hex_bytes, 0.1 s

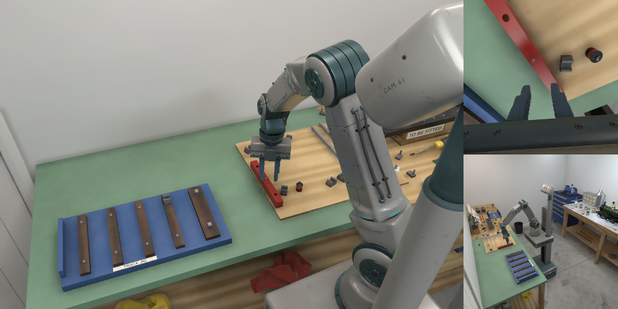R 100 762 839, -2 99 -15, 99 0 -11, 30. Camera 846, -1 63 78, 100 1 0

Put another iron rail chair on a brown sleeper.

8448B48428137EB848BB2
